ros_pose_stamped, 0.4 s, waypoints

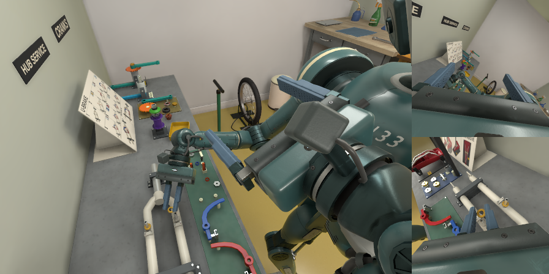R 515 -73 950, 23 76 -61, 96 -29 0, 20. L 338 69 1357, 38 -92 -7, -85 -37 38, 110. Base. Camera 404 309 1518, -1 -77 -63, -100 6 -5
right_pose: {position: {x: 0.5151, y: -0.0730, z: 0.9495}, orientation: {x: -0.720, y: -0.536, z: -0.355, w: 0.261}}
right_gripper: {position: 0.0199}
left_pose: {position: {x: 0.3381, y: 0.0692, z: 1.3575}, orientation: {x: 0.675, y: -0.282, z: 0.480, w: 0.484}}
left_gripper: {position: 0.1100}
base: {forward: 0.0000, left: 0.0000, turn_left: 0.000}

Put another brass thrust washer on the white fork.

right_pose: {position: {x: 0.5118, y: -0.0756, z: 0.9429}, orientation: {x: -0.721, y: -0.535, z: -0.355, w: 0.260}}
right_gripper: {position: 0.0169}
left_pose: {position: {x: 0.3383, y: 0.0692, z: 1.3578}, orientation: {x: 0.675, y: -0.282, z: 0.480, w: 0.484}}
base: {forward: -0.0004, left: -0.0003, turn_left: 0.000}
